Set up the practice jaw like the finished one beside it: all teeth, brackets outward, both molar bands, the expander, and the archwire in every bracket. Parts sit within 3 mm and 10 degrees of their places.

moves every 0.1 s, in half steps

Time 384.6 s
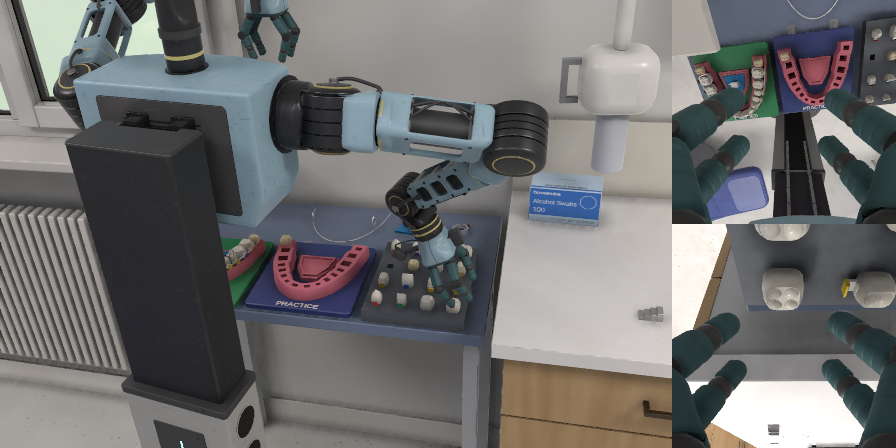C530 R543709535543590489525500597056t518464631i519536631m481535631r481465631e557613493 L455610615500600500593500462050t519533631i519467631m481467631r481533631e381575610

hold
R499498497500500500500
hold
hold
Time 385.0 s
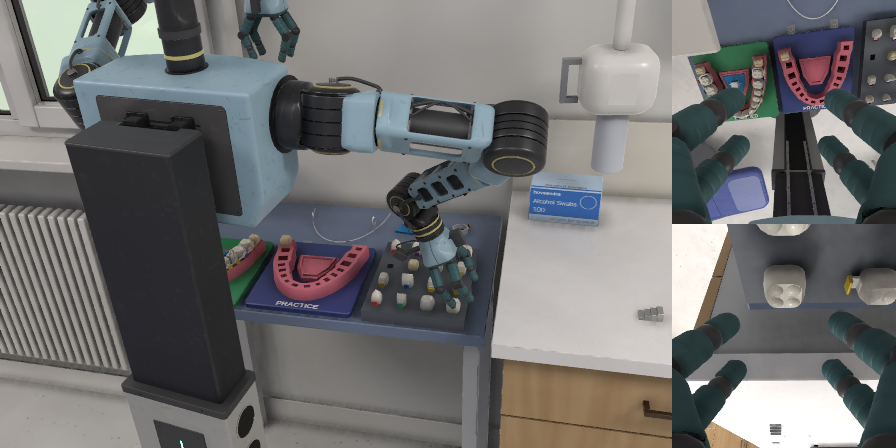C530 R544709535543590489525500597056t518464631i519536631m481535631r481465631e557613493 L455610615500600500593500462050t519533631i519467631m481467631r481533631e381575610

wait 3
R496498500
R494498500
hold
hold
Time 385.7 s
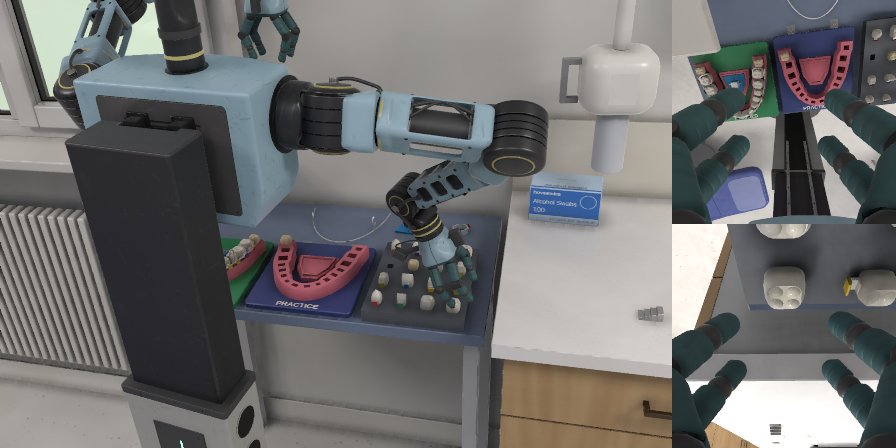C530 R543709535543590489525500597056t518464631i519536631m481535631r481465631e557613493 L455610615500600500593500462050t519533631i519467631m481467631r481533631e381575610

hold
R497506501t500505500i500495500m500495500r500505500
R496514500
R496528500t500505500i500495500e501516515
R494538500t500505500i500495500m500495500r500505500
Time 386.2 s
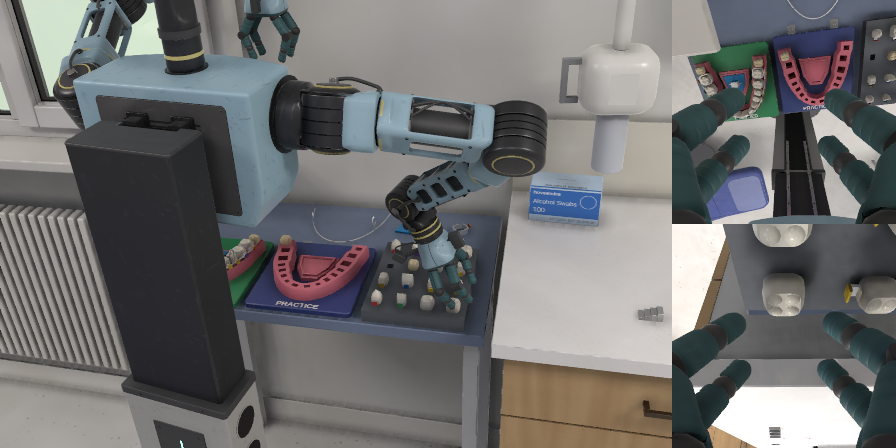C530 R543711535543590489525500597047t518469631i519532631m481531631r481469631e557614495 L455610615500600500593500462050t519533631i519467631m481467631r481533631e381575610

R496536500502500501500t500505500i500495500m500495500r500505500
R496528500t500505500i500495500
Rt500505500i500495500m500495500r500505500
Rt500505500i500494500m500495500r500505500
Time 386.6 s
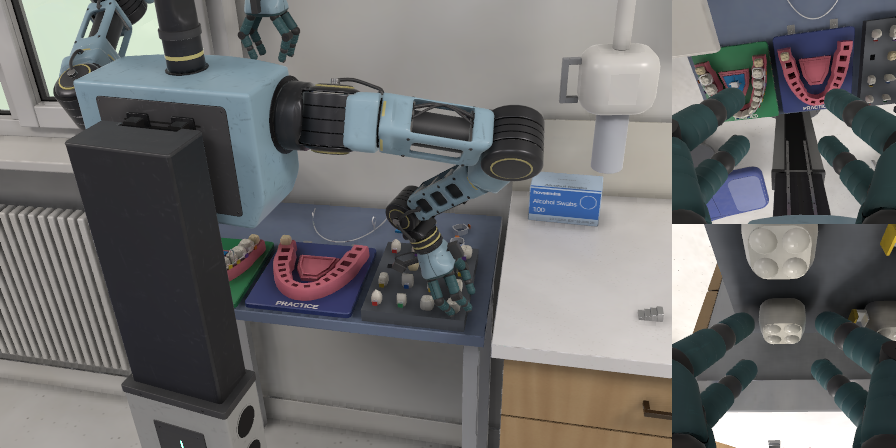C530 R543716536542590489525500597037t518474631i519527631m481527631r481473631e557617498 L455610615500600500593500462050t519533631i519467631m481467631r481533631e381576610

Rt500505500i500494500
Rt500505500i500494500m500495500r500505500
Rt500505500i500494500m500496500r500504500
Rt500499500i500494500m500496500r500504500
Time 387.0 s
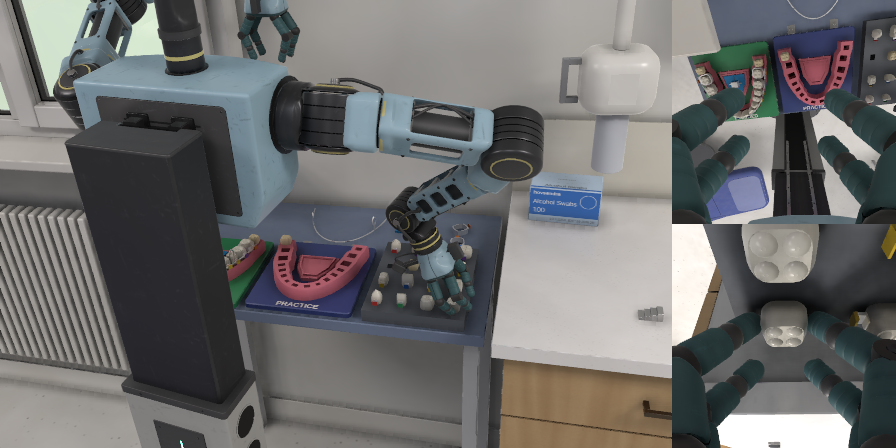C530 R543717536542590489525500597026t518479631i519522632m481522631r481478631e557617498 L455610615500600500593500462050t519533631i519467631m481467631r481533631e381576610

R498500499i500499499m500496500r500504500
Ri500500499m500496500r500504500
Rm500496500r500504500
R499492497m500496500r500504500
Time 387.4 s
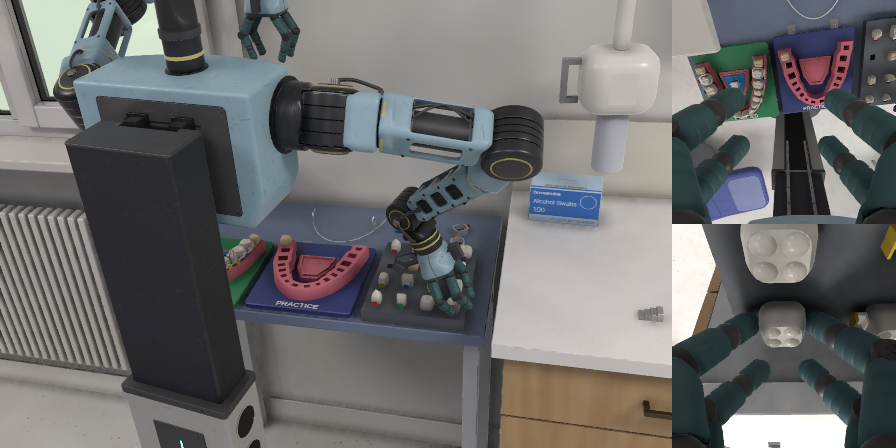C530 R543717536542590489525500597028t518477631i519521631m481517631r481483631e557617498 L455610615500600500593500462050t519533631i519467631m481467631r481533631e381576610

R496474499t500501500i500498500m500499500r500501500
R493448502501502498500t500506499i500491498m500493498r500507498
R477426510501508498500t500511497i500484495m500487495r500513495
R457414524501518498500t500514495i500479492m500482492r500518492
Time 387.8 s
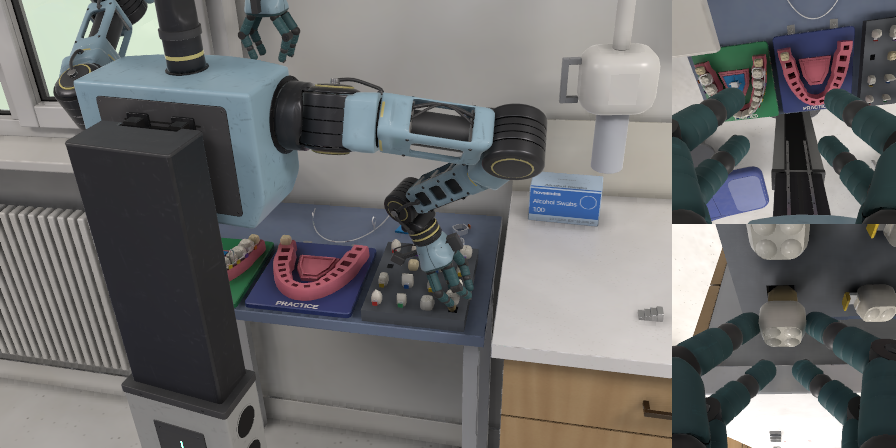C530 R542710536542590489527499596025t518479631i519520631m481511629r481489629e557615495 L455610615500600500593500462050t519533631i519467631m481467631r481533631e381576610

R426424543500532500500t500514495i500479492m500485493r500515493
R395448563498546499500t500515495i500477491m500489495r500511495
R370474577498556499500e481540664
R354488586498562499500e462548676
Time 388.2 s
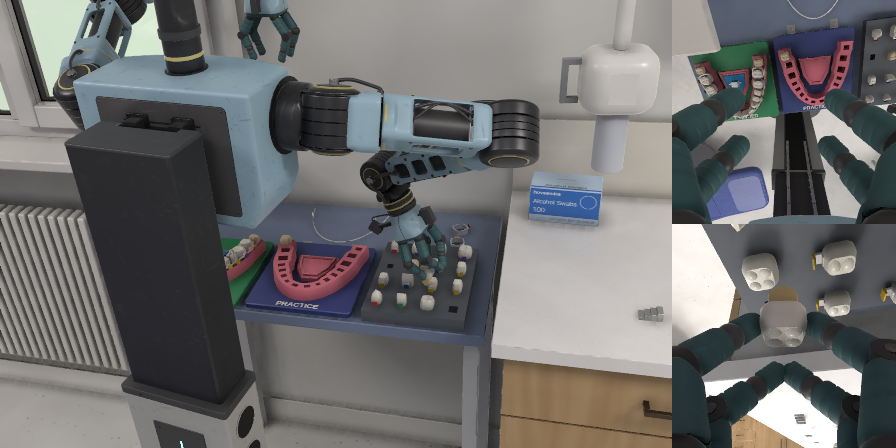C530 R528701545539590480547499588023t518480630i519519631m481506627r481494627e556617510 L455610615500600500593500462050t519533631i519467631m481467631r481533631e381576610

R347494588500566500500e439552667
R343496588500568500500
R340498589502568501500
R340498589501568503500
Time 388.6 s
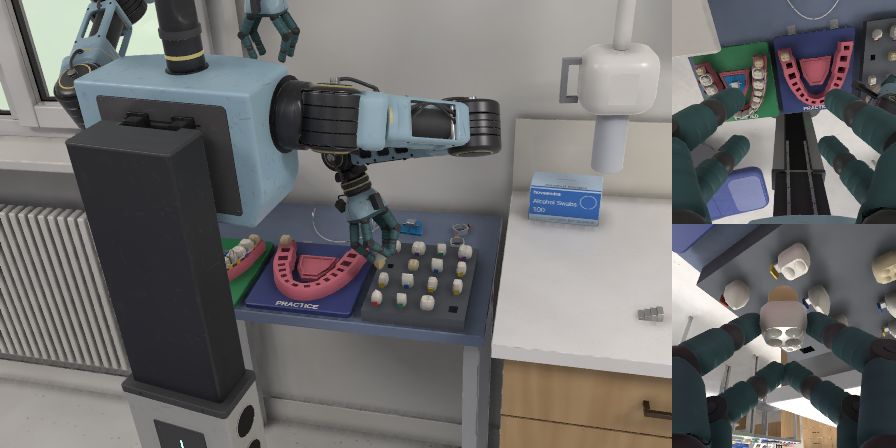C530 R503700560530589466576499565023t518480630i519520631m481506628r481494628e545626536 L455610615500600500593500462050t519533631i519467631m481467631r481533631e381575610

R342500590501568503500
R343500593501568503500
R343500593502568501500
R343500593502568501500
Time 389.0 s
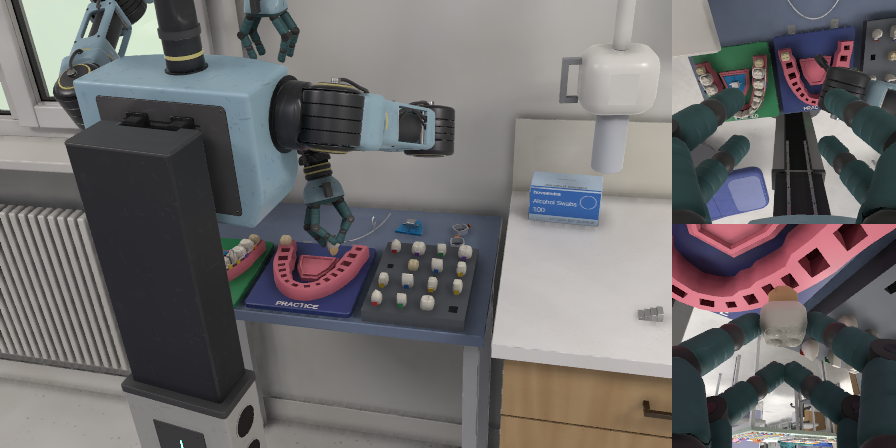C530 R478700575515589458595499531023t518480630i519520631m481506628r481494628e528633552 L455610615500600500593500462050t519533631i519467631m481467631r481533631e381575610

R352506585502564501500
R368516578504558501500
R396526561504546501500
R429534542504532501500
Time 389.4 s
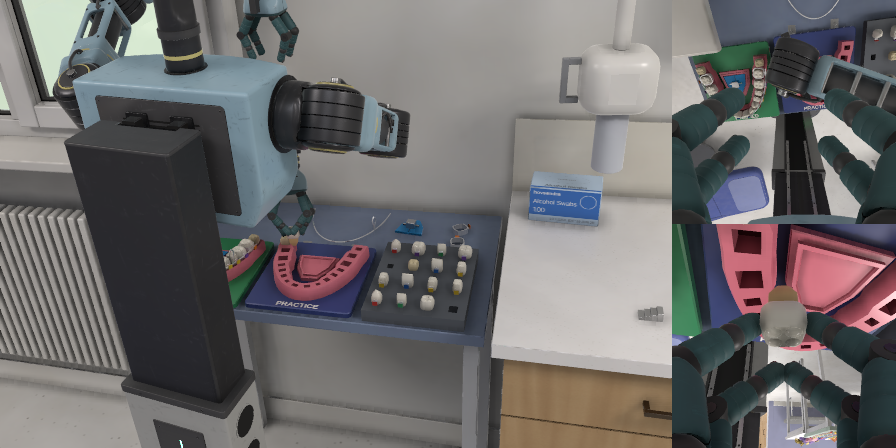C530 R455702589500589455600499499023t518480630i519520631m481506628r481494628e508636561 L454610615500600500593500462050t519533631i519467631m481467631r481533631e381575610

R459530523504520501500
R483522511
hold
hold
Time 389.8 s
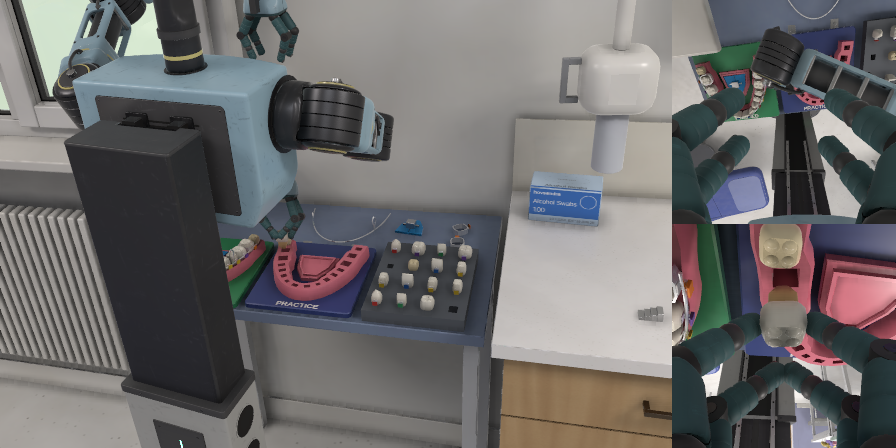C530 R450706592496589456600500490023t518480630i519520631m481506628r481494628e502638562 L454610615500600500593500462050t519533631i519467631m481467631r481533631e381575610

hold
hold
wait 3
R503500497
hold
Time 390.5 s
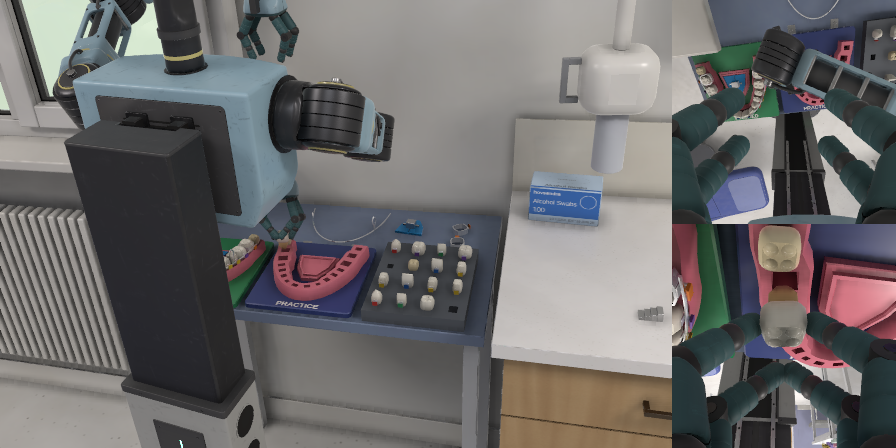C530 R450706592496590456599500490023t518480630i519520631m481506628r481494628e503638561 L454610615500600500593500462050t519533631i519467631m481467631r481533631e381576610

hold
R501498496
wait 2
R501498498498500499500
R500498500
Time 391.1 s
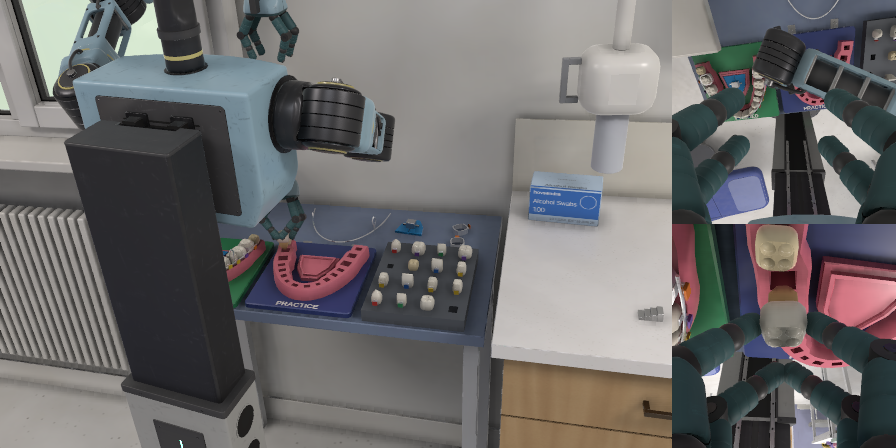C530 R450706592496590456599500490023t518480630i519520631m481506628r481494628e503638561 L454610615500600500593500462050t519533631i519467631m481467631r481533631e381576610

R501500503496502500500
R500504504495502502500
R501514503
R502524501497502501500
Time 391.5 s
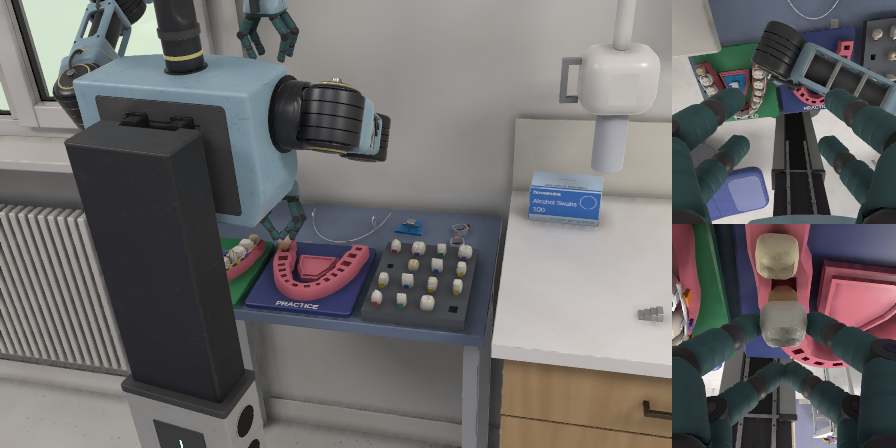C530 R450708593495588453599500489023t518480630i519520631m481506628r481494628e501638562 L454610615500600500593500462050t519533631i519467631m481467631r481533631e381575610

R501530498
R501532498
R501526496
R501516498
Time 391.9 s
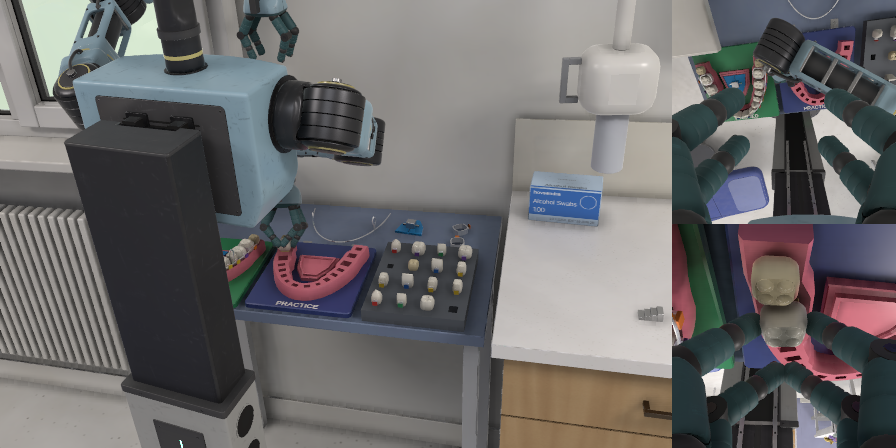C530 R450713593494588453599500488023t518480630i519520631m481506628r481494628e498639561 L454610615500600500593500462050t519533631i519467631m481467631r481533631e381575610

R501508498
hold
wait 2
Rt500510497i500482493m500492496r500508496
R501500498t500503499i500494498m500497499r500503499
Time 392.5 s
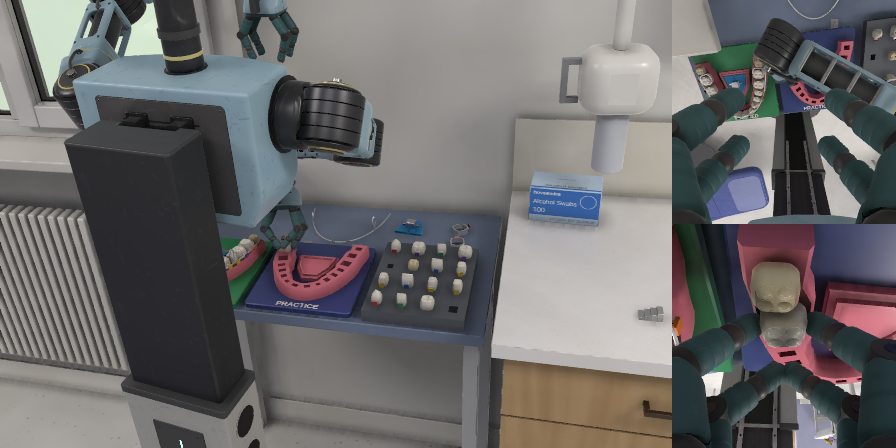C530 R450713593495588453599500489023t518480631i519520631m481506628r481494628e498640561 L454610615500600500593500462050t519533631i519467631m481467631r481533631e381576610

Rt500499500i500501500m500501500r500499500
R501496496t500497500i500503500m500503500r500497500
R501482496t500495500i500505500m500505500r500495500
R503464497500498500500t500483500i500517500m500523502r500477502
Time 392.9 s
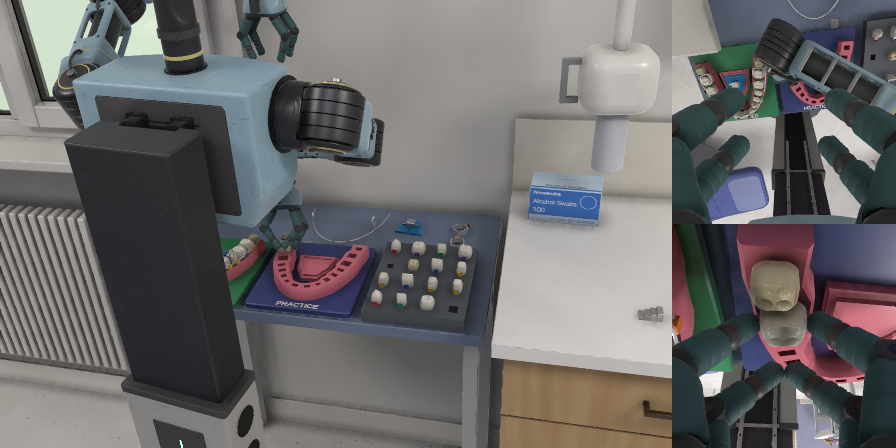C530 R450713593495588453599500489030t518477631i519523631m481508628r481492628e498640561 L454610615500600500593500462050t519533631i519467631m481467631r481533631e381576610

R517450496500492500500t500480500i500520500m500530503r500470503
R536444494500480500500t500486500i500516500m500527503r500473503
R574458491498462499500m500518501r500482501
R609474490498444499500i500503500
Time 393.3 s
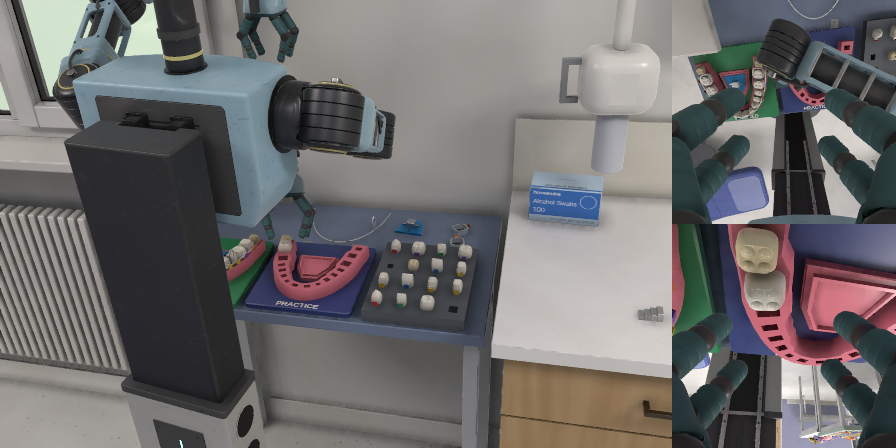C530 R456705593499588453600500498065t518459631i519540631m481537631r481463631e504636562 L454610615500600500593500462050t519533631i519467631m481467631r481533631e381576610

R644490488496426499500
R665496487496414499500
R678498486496408499500
R680500487496404499500
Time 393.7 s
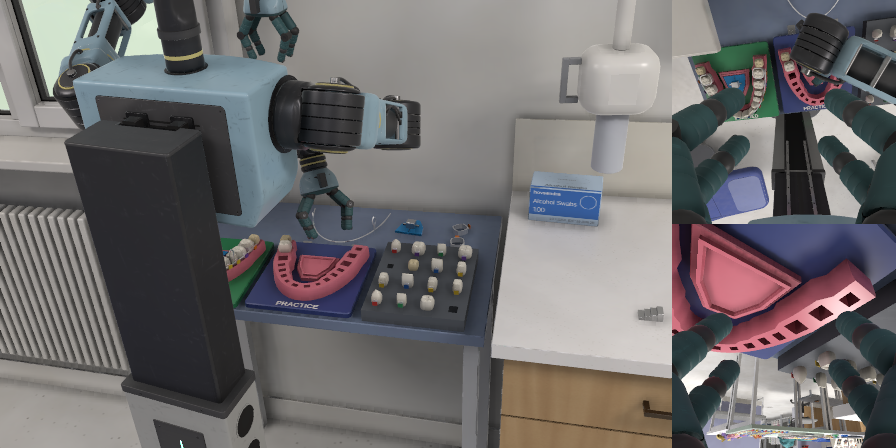C530 R477704591517588456593500536066t518459631i519541631m481540631r481460631e518632559 L454610615500600500593500462050t519533631i519467631m481467631r481533631e381576610

R682504487497404497500
R680510489497404497500
R671516488497408497500
R655520490497416497500
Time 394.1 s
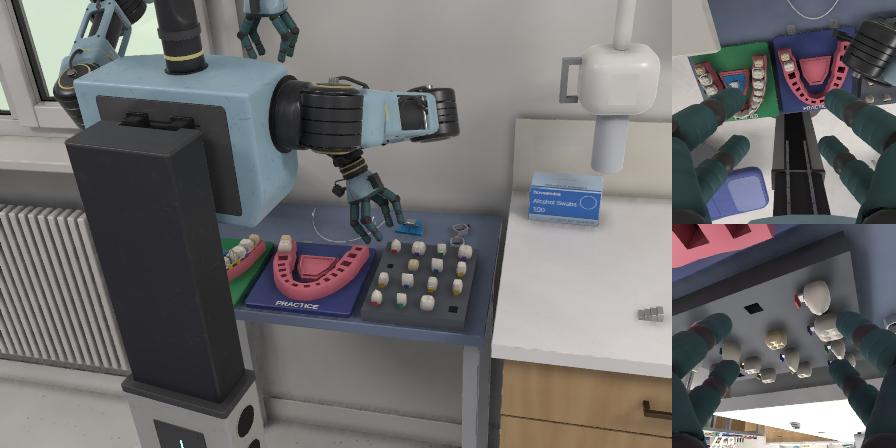C530 R511706590540587473556500583066t518459631i519541631m481541631r481460631e533625551 L454610615500600500593500462050t519533631i519467631m481467631r481533631e381576610

R623520491499432497500
R588518493499450497500
R551510496501470498500
R525506497
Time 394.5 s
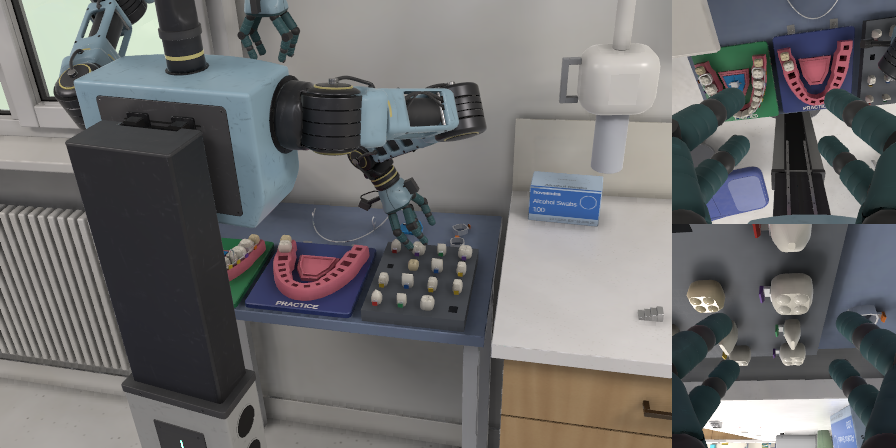C530 R528709589548587487527500596066t518459631i519541631m481541631r481459631e542621544 L455610615500600500593500462050t519533631i519467631m481467631r481533631e381576610

hold
hold
hold
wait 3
R496498499
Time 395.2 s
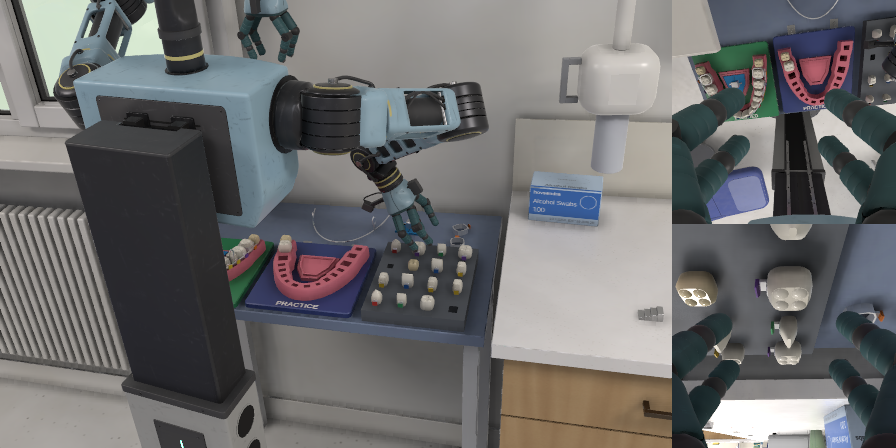C530 R530709589548587488525499597066t518459631i519541631m481541631r481459631e542621543 L455610615500600500593500462050t519533631i519467631m481467631r481533631e381575610

hold
hold
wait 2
R498504499t500505500i500495500m500495500r500505500
R500512500
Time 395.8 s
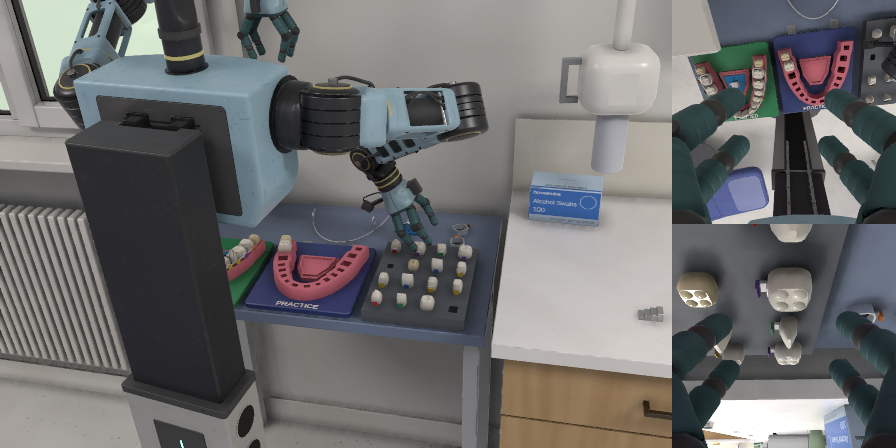C530 R529709589548587488525499597065t518460631i519541631m481540631r481460631e542621543 L455610615500600500593500462050t519533631i519467631m481467631r481533631e381575610

R500526500t500505500m500495500r500505500
R499536497498498499500t500505500i500495500m500495500r500505500
R499536497t500505500i500495500m500495500r500505500
R499526497t500505500i500495500m500495500r500505500
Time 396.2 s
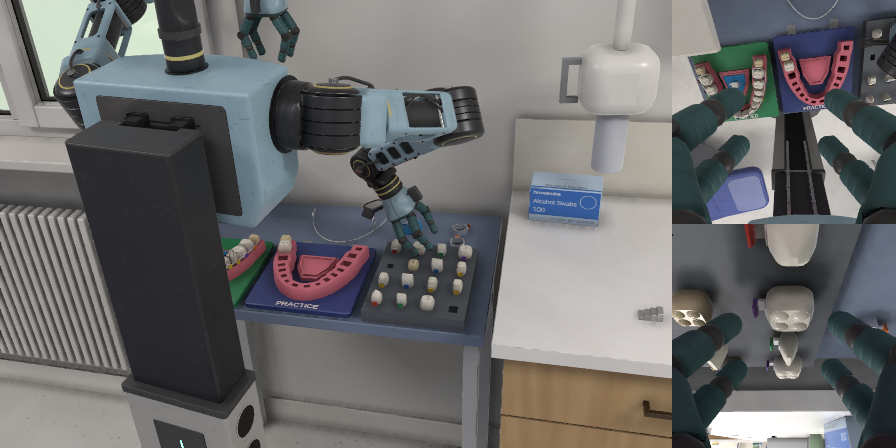C530 R529714589549587487524500597052t518467631i519535631m481534631r481466631e540624544 L455610615500600500593500462050t519533631i519467631m481467631r481533631e381576610

R498516499t500505500i500495500m500495500r500505500
R498506499t500505500i500495500m500495500r500505500
Rt500505500i500494500m500495500r500505500
Rt500505500i500494500m500495500r500505500
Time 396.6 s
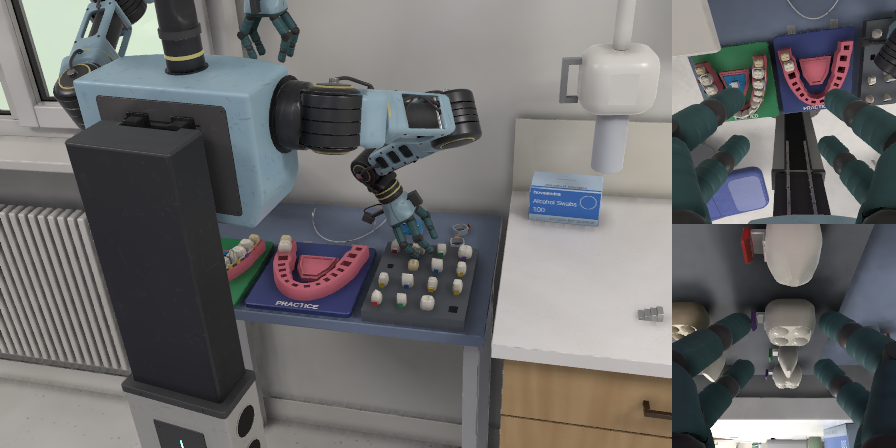C530 R529716589549586487524500597041t518472631i519529631m481529631r481471631e540625545 L455610615500600500593500462050t519533631i519467631m481467631r481533631e381575610

Rt500505500i500494500m500495500r500505500
Rt500499500i500497500m500495500r500505500
Rt500502499i500495498m500497499r500503499
R499500497t500508498i500487496m500490497r500510497
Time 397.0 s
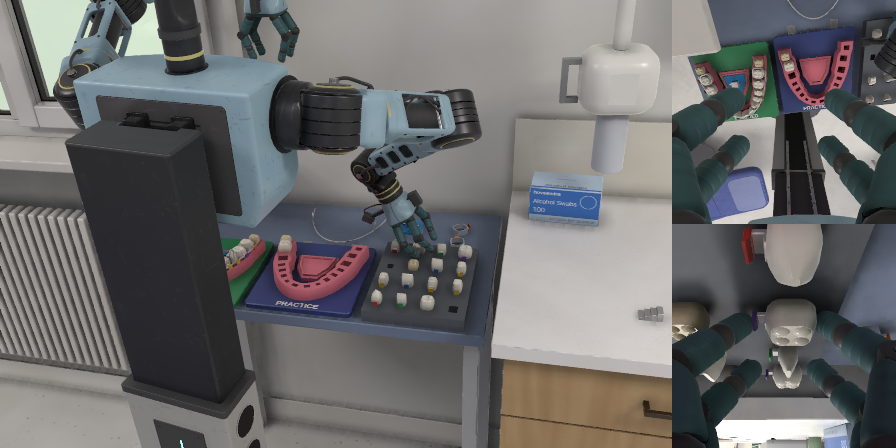C530 R529716589549587488524500597038t518473631i519527632m481524631r481476631e540625545 L455610615500600500593500462050t519533631i519467631m481467631r481533631e381576610

R499498497t500514496i500480493m500483494r500517494
R499492497t500516496i500478493m500482494r500518494
R496474499500502500500t500516496i500477493m500486495r500514495
R492448499500504500500
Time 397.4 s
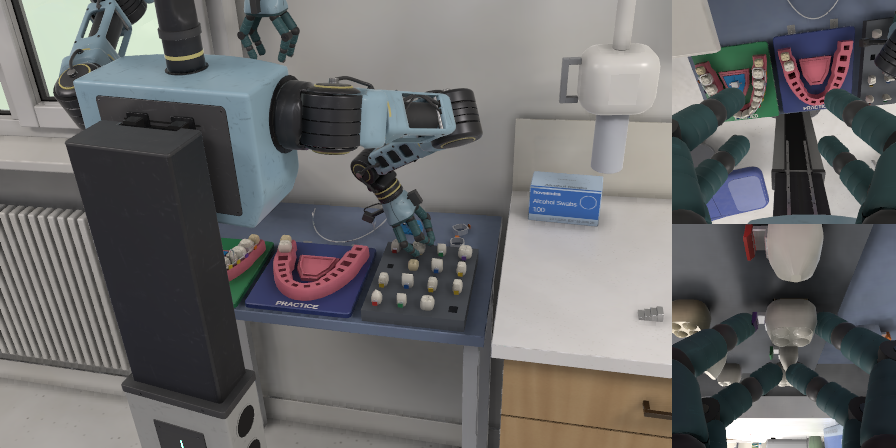C530 R529715589549587487524500597034t518475631i519526631m481507625r481493625e540624545 L455610615500600500593500462050t519533631i519467631m481467631r481533631e381576610

R475426497500512500500m500497499r500503499
R450414496500524500500i500476492
R413424493500540500500
R377448492501558498500
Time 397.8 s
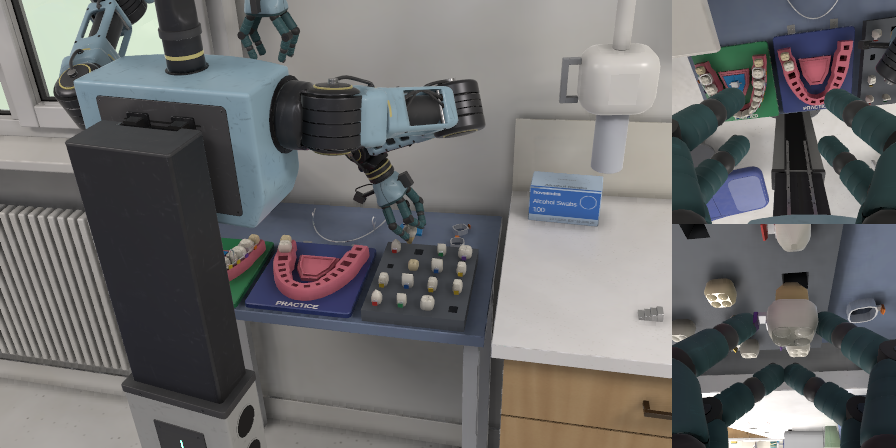C530 R523703589546587483535500594034t518476631i519526631m481507625r481493625e541620546 L455610615500600500593500462050t519533631i519467631m481467631r481533631e381575610

R348474490498572499500
R329490489498580499500
R319496487498584499500
R317498487500586500500e401534552
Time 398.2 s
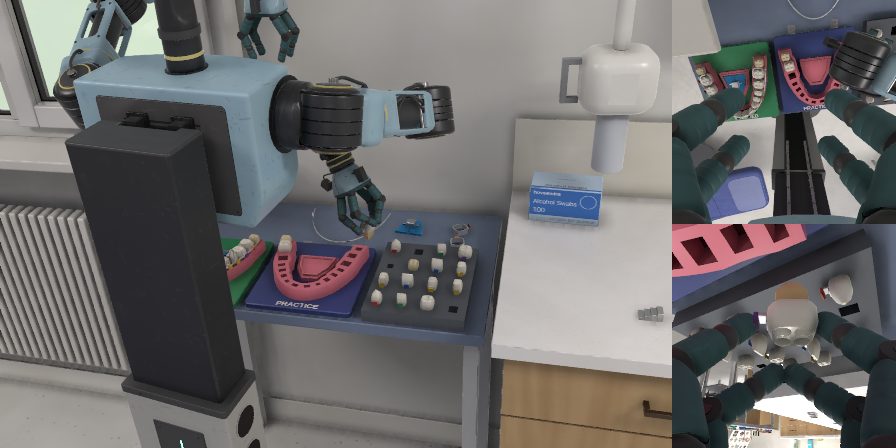C530 R496700587536586464571500571034t518476631i519526631m481507625r481493625e528626556 L454610615500600500593500462050t519533631i519467631m481467631r481533631e381575610

R317498487500586500500
R319498487500586500500
R329506489500580500500
R345518491502572501500
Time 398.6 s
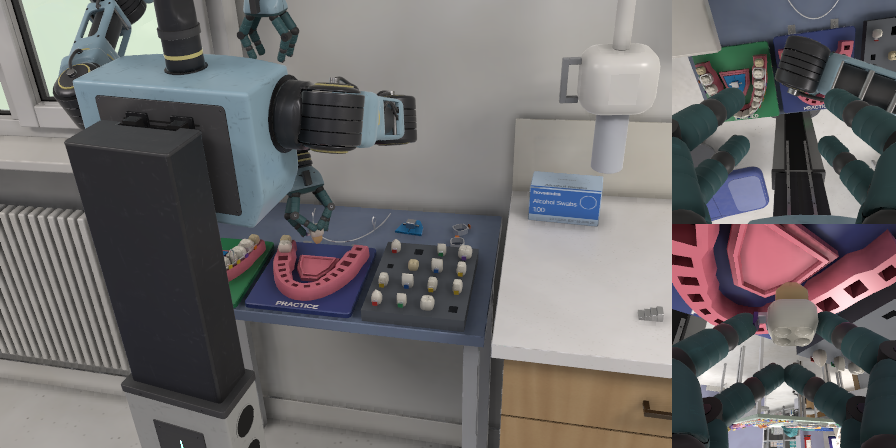C530 R466700585516586452595499530034t518476631i519526631m481507625r481493625e512631562 L454610615500600500593500462050t519533631i519467631m481467631r481533631e381575610

R379528493501558503500
R417534494501540503500
R453530495501524503500
R478520496
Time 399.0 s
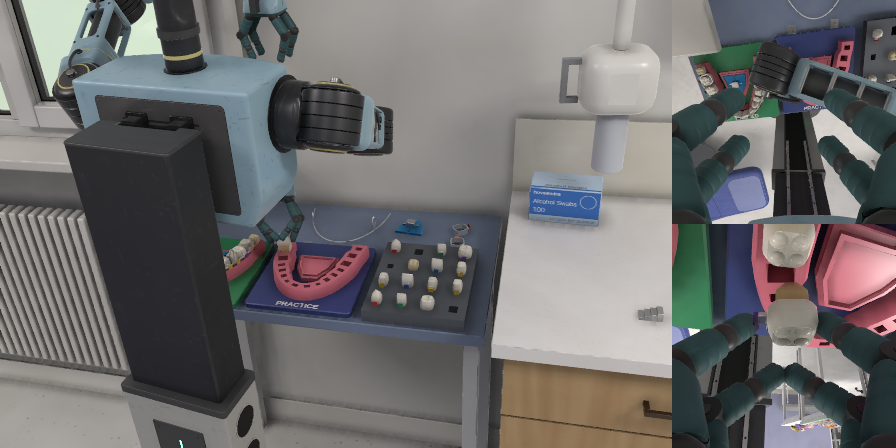C530 R450705585502586449600500504034t518476631i519526631m481507625r481493625e503636562 L454610615500600500593500462050t519533631i519467631m481467631r481533631e381575610

R493510497
hold
hold
hold
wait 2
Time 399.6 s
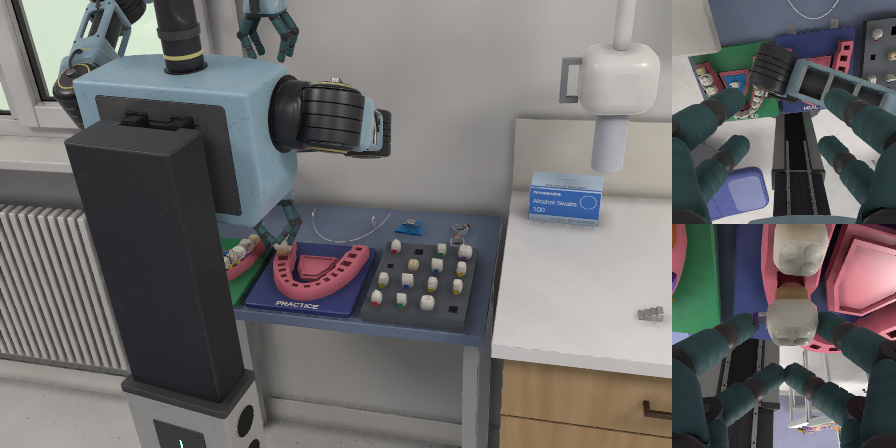C530 R448706585501586450600500502034t518476631i519526631m481507625r481493625e502637562 L454610615500600500593500462050t519533631i519467631m481467631r481533631e381575610

hold
R503500497
hold
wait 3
R499500497
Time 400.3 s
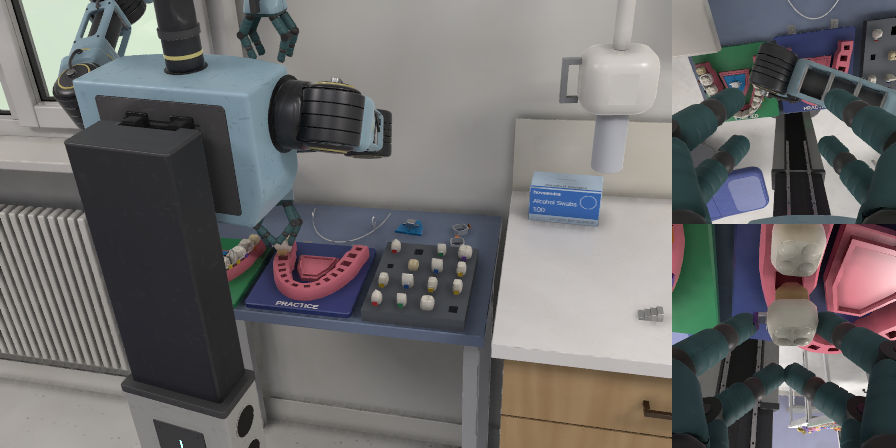C530 R449706585501586450600500502034t518476631i519526631m481507625r481493625e502637562 L454610615500600500593500462050t519533631i519467631m481467631r481533631e381575610

R499504497
R499514497
R500524496501500498500
R500530496
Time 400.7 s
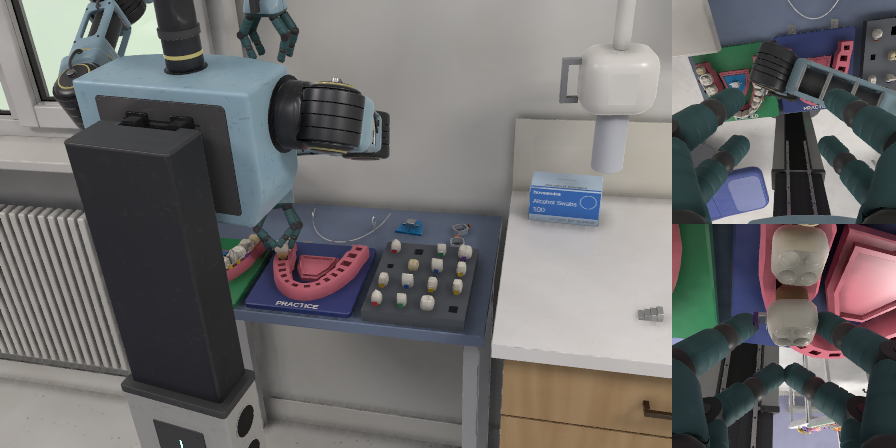C530 R449709584501586449600500502034t518476631i519526631m481507625r481493625e501637562 L454610615500600500593500462050t519533631i519467631m481467631r481533631e381575610

R499532497
R501526498500500500500
R501518498
hold
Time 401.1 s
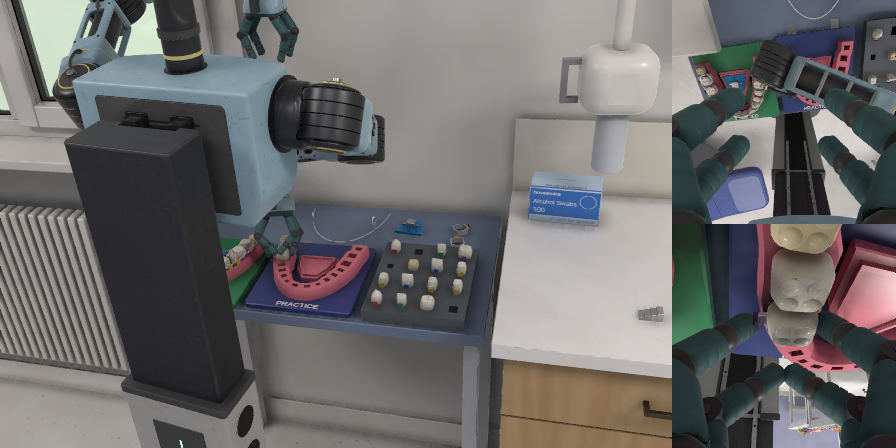C530 R449713584501586449600499502034t518476631i519526631m481507625r481493625e499639561 L454610615500600500593500462050t519533631i519467631m481467631r481533631e381575610

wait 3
Rt500507498i500487497m500499500r500501500
R501500498t500499500i500499500m500499500r500499500
Rt500498500i500502500m500502500r500498500
R501496498t500496500i500504500m500504500r500496500
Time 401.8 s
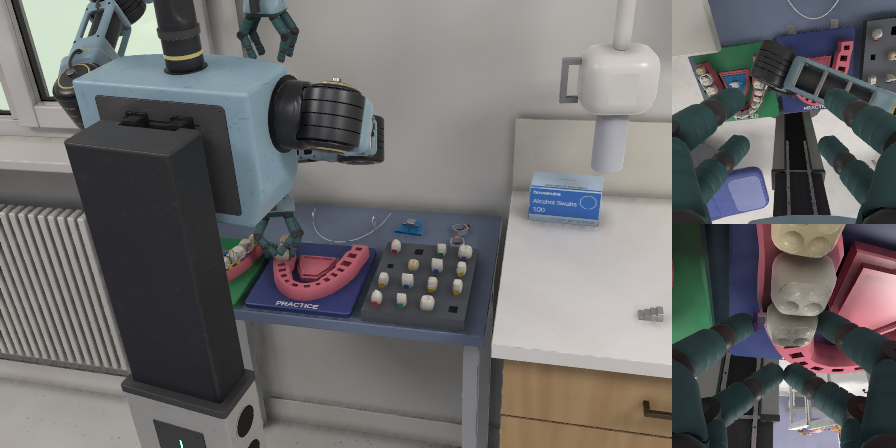C530 R449713585501586449600500502038t518474631i519528631m481508626r481492626e499639561 L454610615500600500593500462050t519533631i519467631m481467631r481533631e381575610

R501482496t500490500i500510500m500518503r500483503
R504464495t500485500i500515499m500525504r500476504
R517450494500494500500t500491500i500509499m500524504r500476504
R538446491500486500500i500503500m500517503r500483503
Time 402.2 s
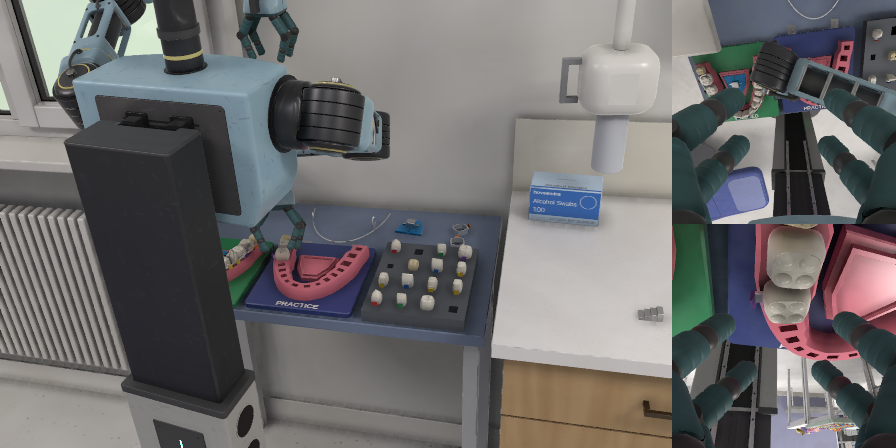C530 R450708584502586450600499503062t518461631i519539631m481530630r481470630e501637562 L454610615500600500593500462050t519533631i519467631m481467631r481533631e381575610

R570458484502474501500i500499500m500510501r500490501
R605476477502462501500m500505501r500495501
R639490471502450501500m500503500r500497500
R662496467502440501500
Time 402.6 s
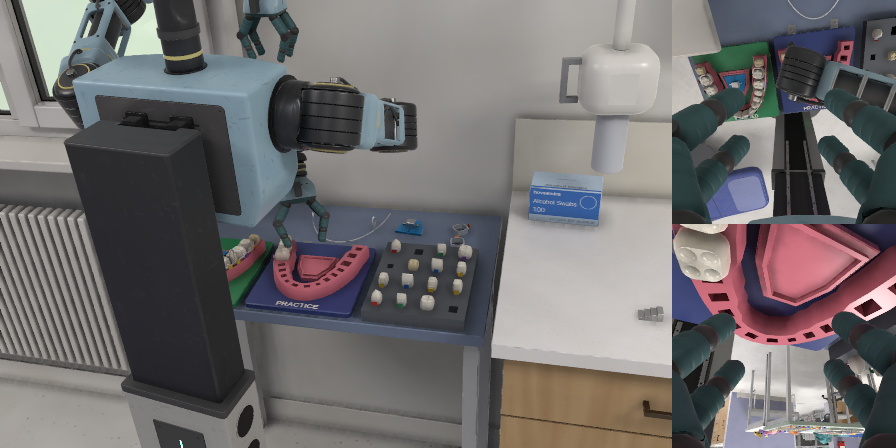C530 R467704581512587453597500525061t518462631i519538631m481537631r481463631e514633560 L454610615500600500593500462050t519533631i519467631m481467631r481533631e381575610

R674498463502436501500m500501500
R679500463502434501500
R679500463502434501500
R678500465502434501500
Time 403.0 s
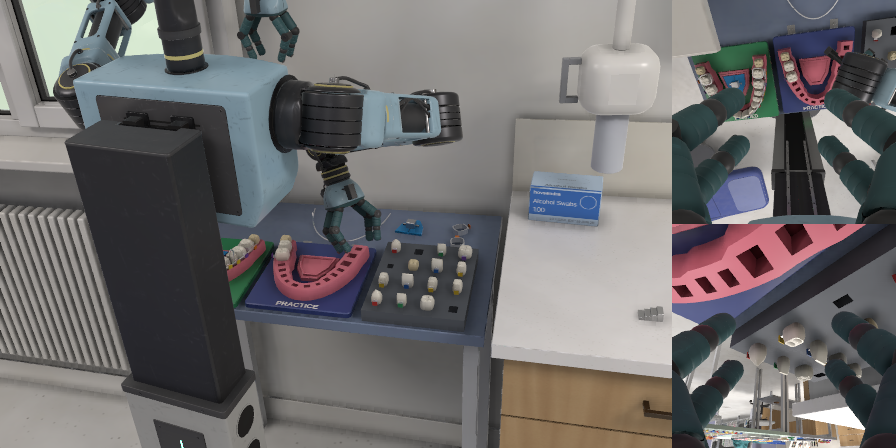C530 R497704576527589462581500558060t518462631i519538631m481538631r481462631e533627551 L455610615500600500593500462050t519533631i519467631m481467631r481533631e381575610

R678500465502434501500
R677502466500434500500
R677508466500434500500
R673514467499434502500
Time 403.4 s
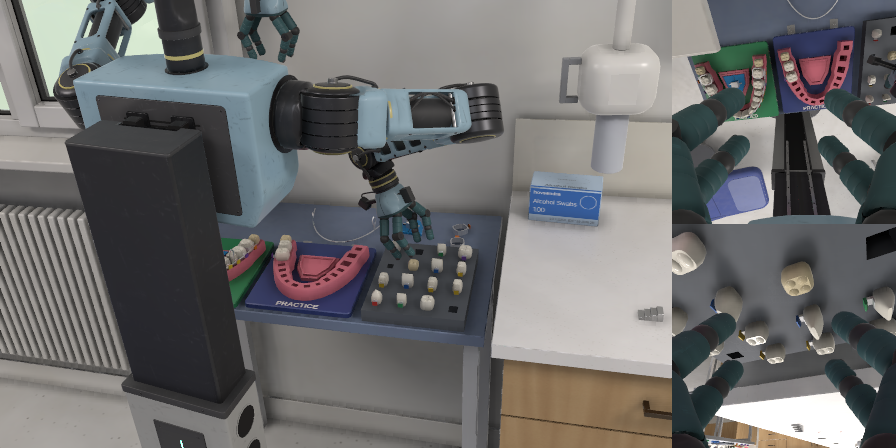C530 R526705571537589476555500584060t518462631i519538631m481538631r481462631e548619536 L455610615500600500593500462050t519533631i519467631m481467631r481533631e381575610

R659520468501438503500
R638522473502446501500
R602518479500460500500
R568514485500474500500
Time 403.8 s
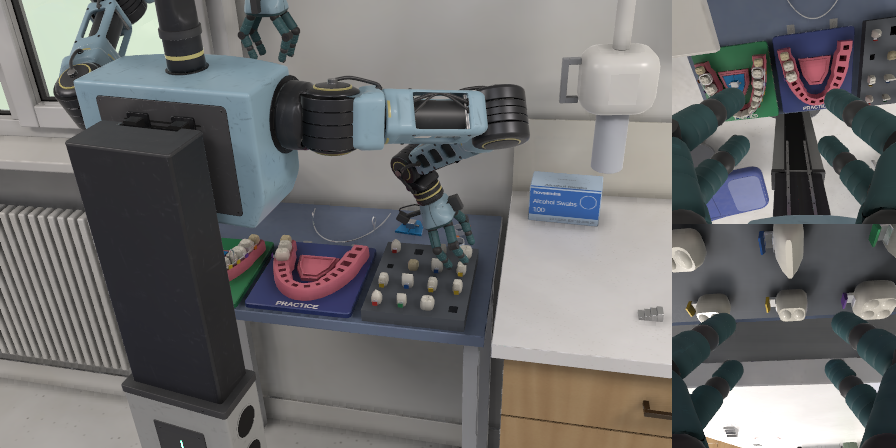C530 R548708567541590487529500596060t518462631i519538631m481538631r481462631e555615520 L455610615500600500593500462050t519533631i519467631m481467631r481533631e381575610

R535508492501486498500
R516504497
hold
hold
R499498497500500500500
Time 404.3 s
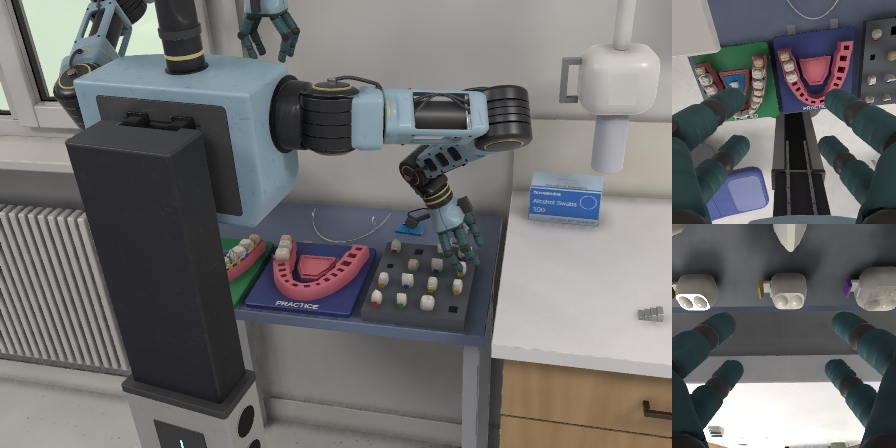C530 R551709566542590489525500597060t518462631i519538631m481538631r481462631e556614517 L455610615500600500593500462050t519533631i519467631m481467631r481533631e381575610

hold
hold
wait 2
R496498500
R494498500
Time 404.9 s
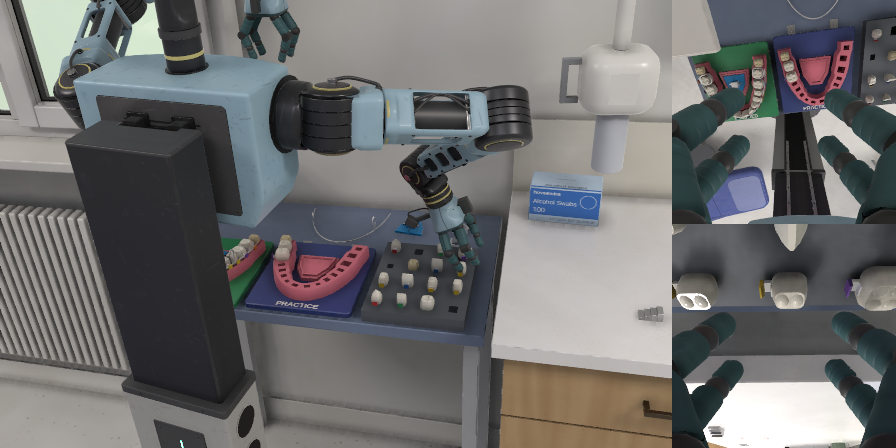C530 R551709566542590489525500597060t518462631i519538631m481538631r481462631e556614517 L455610615500600500593500462050t519533631i519467631m481467631r481533631e381575610

R494498500
hold
hold
hold
R498504499t500505500i500495500m500495500r500505500
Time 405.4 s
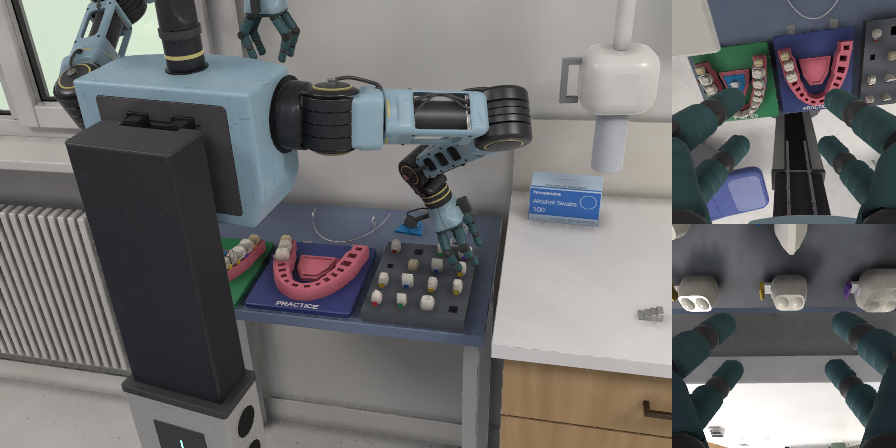C530 R551709566542590489525500597060t518462631i519538631m481538631r481462631e556614517 L455610615500600500593500462050t519533631i519467631m481467631r481533631e381575610

R498512499
R498526499t500505500i500495500m500495500r500505500
R496536499t500505500i500495500m500495500r500505500
R498536499t500505500i500495500m500495500r500505500
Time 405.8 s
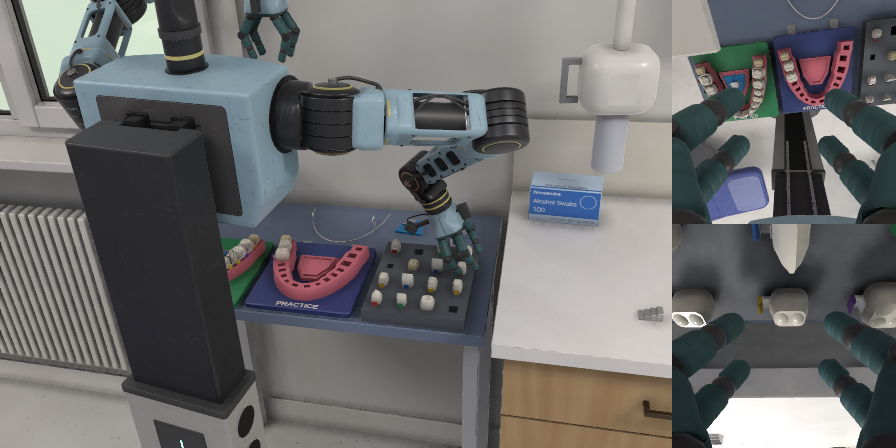C530 R551714567542590489525500597048t518468631i519533631m481532631r481468631e555616519 L455610615500600500593500462050t519533631i519467631m481467631r481533631e381575610

R496526499t500505500i500495500m500495500r500505500
R498514499501498498500t500505500i500495500m500495500r500505500
Rt500505500i500495500m500495500r500505500
R499502497t500505500i500495500m500495500r500505500
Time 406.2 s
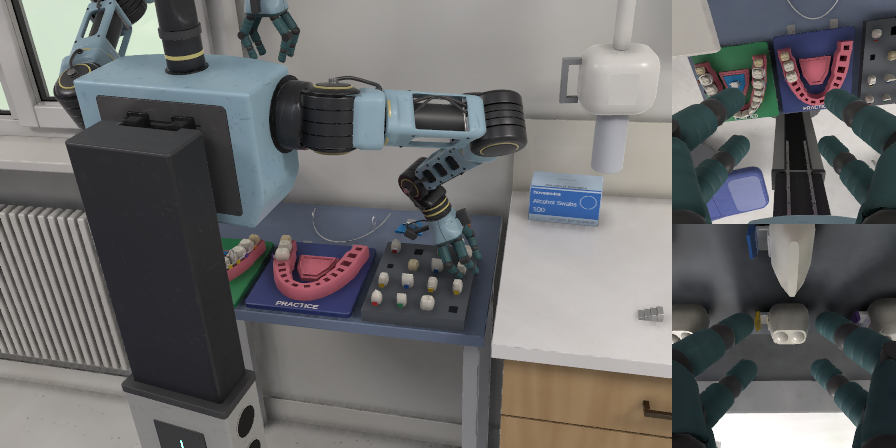C530 R551716567543590490524500597037t518474631i519527631m481527631r481473631e554618520 L455610615500600500593500462050t519533631i519467631m481467631r481533631e381575610

R499500497500500500500t500505500i500495500m500495500r500505500
Rt500505500i500495500m500495500r500505500
Rt501500500i500495500m500495500r500504500
Rt500499500i500499500m500495500r500504500
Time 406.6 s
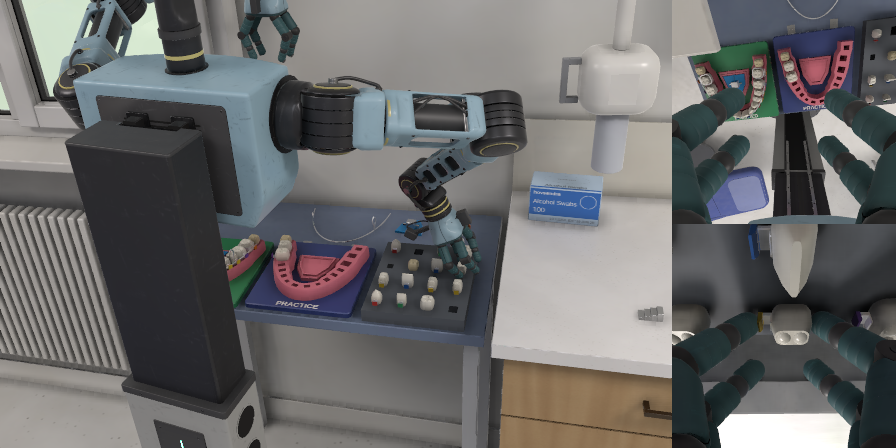C530 R551717567543590490524500597031t519476631i519524632m481521631r481478631e554618520 L455610615500600500593500462050t519533631i519467631m481467631r481533631e381575610

R498500499m500495500r500504500
R496498499m500495500r500504500
R496492499r500504500
R494474498t500503499i500495499m500497499r500503499
